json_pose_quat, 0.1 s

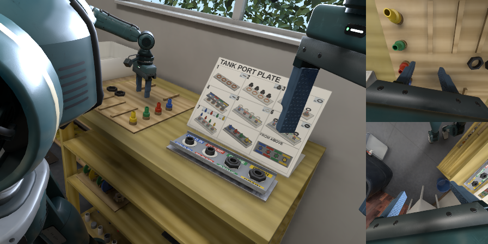R 383 -290 1226, 0 0 -100, 0 100 0, 110. L 289 538 946, 0 1 -100, -43 90 0, 58. Base. Camera 198 -449 1341, 24 85 -46, 97 -20 13
{"right": {"position": [0.383, -0.290, 1.226], "rotation": [0.000, 0.000, 1.000, 0.000], "gripper": 0.110}, "left": {"position": [0.289, 0.538, 0.946], "rotation": [0.001, -0.219, 0.976, 0.003], "gripper": 0.058}, "base": [0.000, 0.000, 0.000]}

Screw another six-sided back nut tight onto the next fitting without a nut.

{"right": {"position": [0.383, -0.291, 1.226]}, "left": {"position": [0.260, 0.586, 0.946], "rotation": [0.002, -0.361, 0.932, 0.004]}}
